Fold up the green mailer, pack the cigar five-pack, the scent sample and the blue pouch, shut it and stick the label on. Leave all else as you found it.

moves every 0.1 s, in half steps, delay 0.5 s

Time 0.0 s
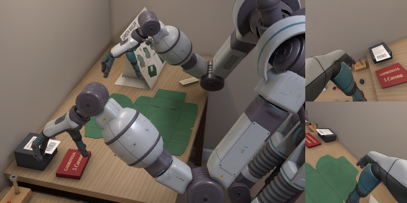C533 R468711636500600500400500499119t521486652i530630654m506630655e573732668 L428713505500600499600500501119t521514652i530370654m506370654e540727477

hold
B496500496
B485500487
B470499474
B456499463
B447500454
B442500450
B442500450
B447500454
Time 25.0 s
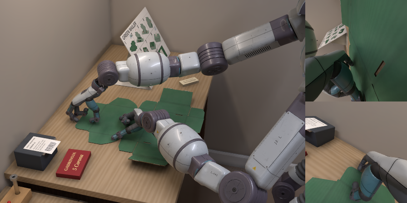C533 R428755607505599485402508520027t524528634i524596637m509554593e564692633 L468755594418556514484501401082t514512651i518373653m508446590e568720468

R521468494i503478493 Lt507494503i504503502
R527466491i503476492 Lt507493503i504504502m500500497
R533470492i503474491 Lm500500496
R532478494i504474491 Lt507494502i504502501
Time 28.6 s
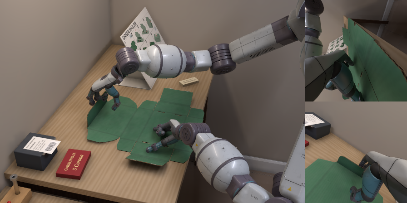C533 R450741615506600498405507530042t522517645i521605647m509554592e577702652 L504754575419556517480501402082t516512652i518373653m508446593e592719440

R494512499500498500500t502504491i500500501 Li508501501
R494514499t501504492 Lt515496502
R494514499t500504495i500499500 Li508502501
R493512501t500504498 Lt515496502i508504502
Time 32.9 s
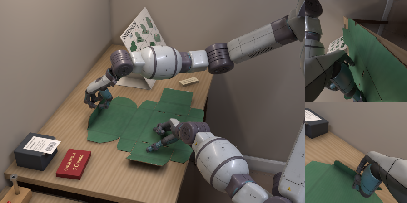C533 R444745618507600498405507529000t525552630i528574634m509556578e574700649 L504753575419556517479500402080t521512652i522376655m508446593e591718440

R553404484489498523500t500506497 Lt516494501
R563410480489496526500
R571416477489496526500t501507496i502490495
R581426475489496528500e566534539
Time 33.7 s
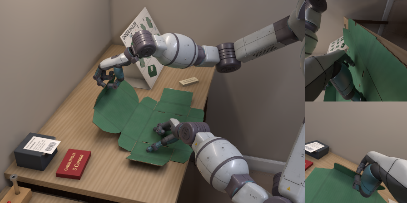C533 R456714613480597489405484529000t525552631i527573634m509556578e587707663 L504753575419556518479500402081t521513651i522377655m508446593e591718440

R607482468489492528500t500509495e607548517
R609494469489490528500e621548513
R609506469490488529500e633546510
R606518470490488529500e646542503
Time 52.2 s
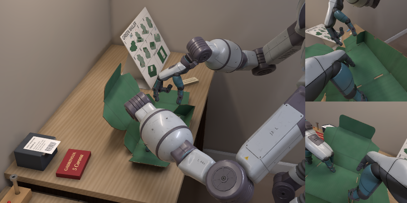C533 R518729618497598479404503529049t521510653i522605655m508555593e632720684 L500752575499600500481500402075t525508652i523379655m508446593e554703460

R525542608482500505500 Lt495494500i500499499
R522556600490500502500 Li500501500
R518574578 Lt494494500i500503501
R511586554 Lt494494501i500506503
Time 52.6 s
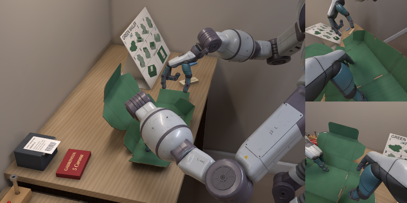C533 R526727638486594468404496528049t522510653i522605655m508555593e657713698 L500753576499600497481497402084t523510652i523364650m508446593e554703461

R499582515 Lt493494501i499508503
R488562479 Li500510503
R481534453 Lt493493501i500510503
R478512445 Lt492492501i500511504
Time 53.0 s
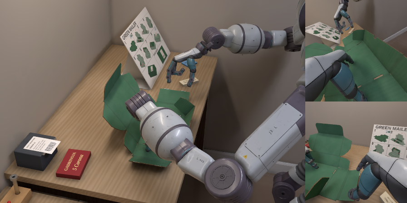C533 R533734661483588457404495528049t521510653i522605655m508555593e678700707 L500753576499600497481497402085t524510652i522363649m508446593e554703461

R478498445 Li500514504
R479490447500500500500 Li500517505
R482478455 Lt492491501i501519505
R485466463 Li501521506
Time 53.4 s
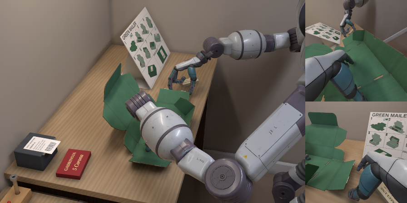C533 R534749665483588456404495528049t521510653i522605655m508555593e681703705 L501753576499600498481498402086t523512651i522365651m508446593e554703461

R484456465 Lt491490501i501524506
R483450463 Li501523506
R481448457 Lt491490501
R479452447t504501500 Lt491490501
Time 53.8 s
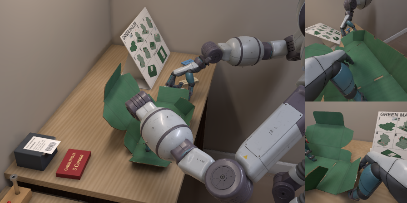C533 R531749654482588456404495529049t522510653i521605655m508555593e676711699 L501753576499600498481498402086t523513651i521367651m508446593e554703461

R475462438t506501500
R473470433 Lt490491501
R474480431t506502501
R473486433500502500500t505503501
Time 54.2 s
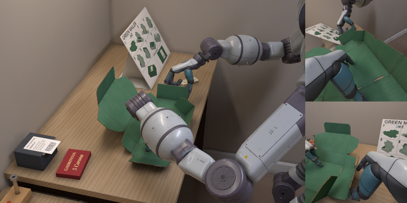C533 R528739646482588457404495528050t518510653i522605655m508555593e671713698 L501753577499600499481499402086t522514651i521369652m508446593e554704461

R478494454
R487500480t503502500
Rt502502500
R494506499t501501500
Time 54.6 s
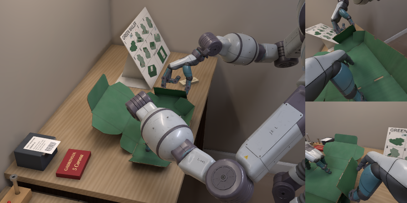C533 R525729634483588456404495528051t520508653i522605655m508555593e661717693 L501753577499600499481499402085t522513651i521369652m508446593e554704461

Rt500501500
Rt499501500
R493480505 Lt491490501i502521505
R494444513t499500500e479476525
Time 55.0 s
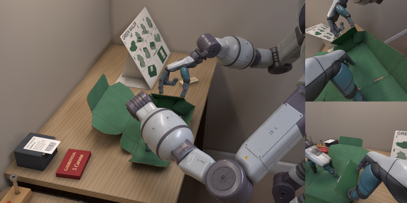C533 R522727624483588457404495529049t523510654i522605655m508555593e653722688 L501753577499600499481499402085t521514651i521370652m508446593e554704461

R493432510502492501500e470466534
R492444503506482501500t499499500e467464531
R487466489512466503500
R484486479517452506500
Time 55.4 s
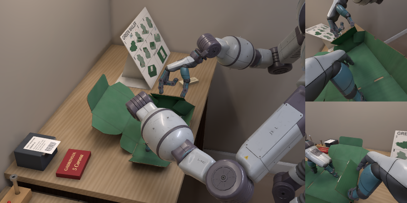C533 R522726624483588456404495529048t523511653i522605655m508555593e654722688 L501753577499600500481499402085t521514651i521370652m508446593e554704460

R482500473520444505500 L494528490
R480504472520440505500 L494508490
R481504471519440507500 L499472493
R485504471519440507500 L509434495
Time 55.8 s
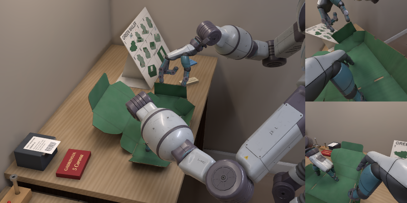C533 R522712625485590458402493519048t522511653i522605655m508555593e648716694 L501753577499600500481499402085t521514651i521370652m508446593e554704460

R491504469519440507500 L522402500t505503501i500497500
R493506470519440507500 L533398501t508506500i499486497
R492508471521440508500 L529432501t508505500i499486496
R489508472521440508500 L511476501t504503500i499491497
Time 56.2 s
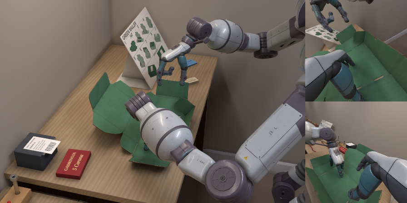C533 R519712620496595469404489476049t522511653i522605655m508555593e638707699 L501752576500600500481500402072t514506652i522381656m508446593e554704460

R488508470520440505500 L500502500
R488508470520442505500
R494504481513460504500
R499502493506484501500
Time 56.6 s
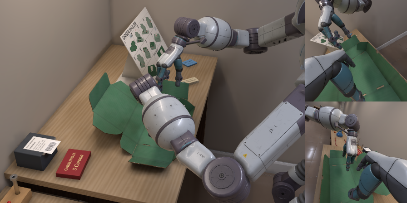C533 R517712614502599484425490435049t522511653i522605655m508555593e625702699 L506732576499600500480500402075t519509653i522381656m508446593e552698457

hold
R502504501500500500500
R500504500
hold
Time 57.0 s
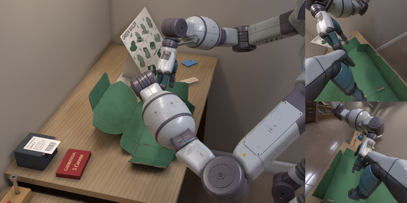C533 R515714608500600499460499408049t522511653i522605655m508555593e610697695 L506731576500600499480499402078t521511653i522379655m508446593e551697457

hold
hold
R503500499
L500504500
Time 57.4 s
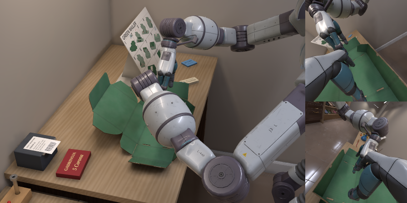C533 R515714608500600501463501407049t522511653i522605655m508555593e608696694 L506731576500600500480499402078t521511653i522379655m508446593e551697457

hold
hold
hold
R502544492 L511498481504474495500t501496501i500500499
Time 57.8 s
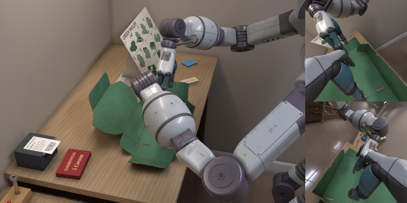C533 R515714608500600501463501407049t522511653i522605655m508555593e608696694 L506731576500600500480500402078t521511653i522379655m508446593e551697457

R499588484 L523496462509450491500t501493501i500503500
R501602480 L528496452513442491500t501490500i500506499
R501590485 L527494453513442491500t500490499i500505498
R501586494 L528498456513442491500t500490500
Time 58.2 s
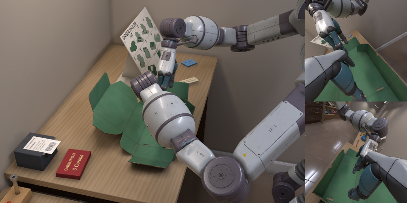C533 R515714608500600501463501407049t522511653i522605655m508555593e608696694 L506731576500600500480500402078t521511653i522379655m508446593e551697457

R498578499 L527498458512442490500t499490500i499504499
R500570500 L528496456512442490500t500494500i500504500
R501560498 L528498456513442491500t500496500i500505500
R501546498 L530500457513444491500m500500499
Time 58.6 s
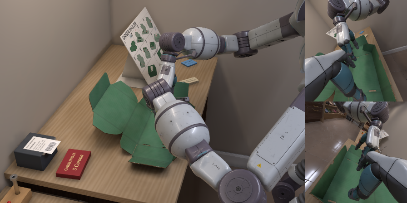C533 R515730605500600501463501407049t522511653i522605655m508555593e611702691 L511730569504600507515506401065t522502654i522386656m508446593e561698445

R500532500 L529502459511446492500t500492500i500509500m500500497
R502526501500500500500 L520514468508456493500t499500500i500501500m500499500
R501534503 L508532479504470495500t500501500m500500501
R501536503i500502500 L495552493502484496500
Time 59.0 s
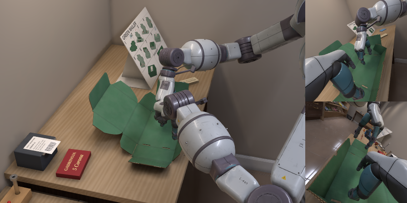C533 R515747605500600501463501407049t522511653i522605655m508555593e615708688 L517729560506598519556512418052t522491653i521392655m508446593e576698429

R501536503 L486566502e515524510
L484570505e510522512
L482568505e512522512
Ri501503501 L482550505t496488500
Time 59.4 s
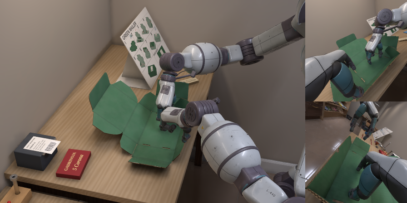C533 R515751604499600500463500407048t521511653i521604654m508555593e616710687 L522730552503596528582514444046t521488653i522397655m508446592e592699421

L487522505t496485500
Ri502503501 Lt496483500
Lt497481500
Ri502504500 L491502505t497479500
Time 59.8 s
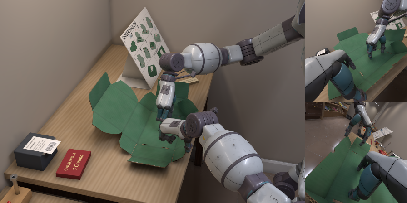C533 R515751604499600500463500407049t521510653i520604654m508555593e616710687 L522742552504596529585512448060t525500653i522395655m508446593e597704422

Ri503504500 L499502502t497478500
L510502498t498476500
L515500496t499477499
L517500497t500480499
